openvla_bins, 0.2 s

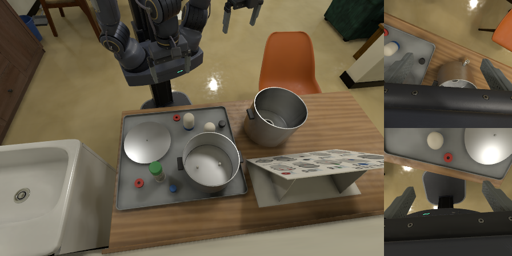R -72 -192 624, -1 50 86, -90 37 -22, 110. L 176 -382 655, -1 50 86, 90 -37 22, 110. Base. Camera 735, 1 -51 -86

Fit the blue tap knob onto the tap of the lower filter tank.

128 126 128 128 128 128 255 128 126 129 128 128 128 255 134 127 124
